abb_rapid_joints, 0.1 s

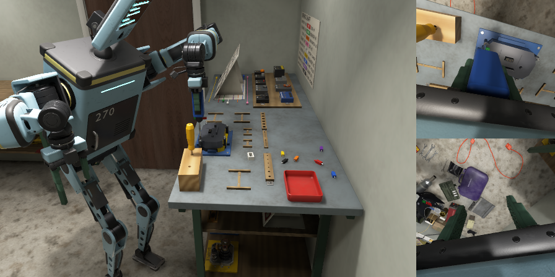R joints 126 84 -92 131 -83 96 -123, 352 -376 144, 1 0 -100, 17 99 0, 70. L joints 145 40 -104 115 -68 86 -79, 425 160 215, 1 0 -100, -48 88 0, 42. Torso joints 422. Base. Camera 1135 -778 650, -52 73 -44, 83 56 -4
T_ROB_R: MoveAbsJ [125.7,84.2,-91.5,131.0,-83.3,95.8,-123.1], vmax, fine, tool0;
T_ROB_R: g_MoveTo 70.0;
T_ROB_L: MoveAbsJ [144.8,39.8,-104.1,115.4,-67.9,85.6,-79.2], vmax, fine, tool0;
T_ROB_L: g_MoveTo 41.8;
Set_torso [421.7];
Set_base [0.0,0.0,0.0];

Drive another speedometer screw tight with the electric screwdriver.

T_ROB_R: MoveAbsJ [125.7,84.3,-91.5,131.1,-83.3,95.8,-123.1], vmax, fine, tool0;
T_ROB_L: MoveAbsJ [145.3,39.8,-103.8,115.3,-67.3,86.1,-77.8], vmax, fine, tool0;
T_ROB_L: g_MoveTo 31.9;
Set_base [0.1,0.3,0.0];
